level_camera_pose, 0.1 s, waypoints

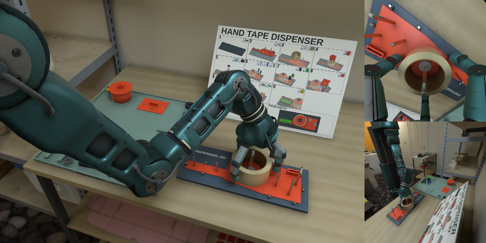R 177 566 518, 1 100 -1, -96 1 26, 114, tips 0 -65 153, 57 33 152, -56 33 152. Base. Camera 614, -1 63 78, 100 1 0
R544641380501600499404501526114t500500500i500500500m500500500 B500500500

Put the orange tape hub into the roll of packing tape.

R544637380500600500404500526114t500499500i501500500m499500500 B500500499
